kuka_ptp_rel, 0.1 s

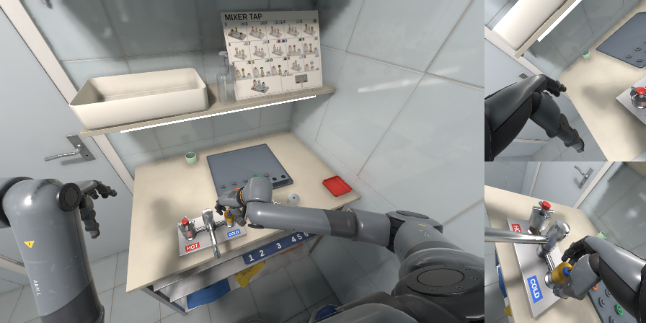R joints 25 52 -57 122 32 -54 30, 480 -68 83, -1 1 -100, 75 66 0, 50, tips 17 13 124, 27 80 124, 6 80 125, -13 40 66. L joints 11 8 2 138 7 -112 7, 468 266 272, 0 0 -100, -100 0 0, 96, tips 17 13 122, 29 -106 123, 6 -107 125, -18 -107 121. Torso joints 760. Base. Camera 130 -23 681, 71 -19 -68, -26 -96 0

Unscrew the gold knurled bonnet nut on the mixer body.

R: PTP_REL {A1 -2.46, A2 -4.53, A3 0.54, A4 -0.51, A5 -8.62, A6 -7.50, A7 10.36}
R: GRIP(50.3)
L: PTP_REL {A1 -0.01, A2 -0.01, A3 -0.15, A4 0.09, A5 -0.11, A6 -0.06, A7 0.07}
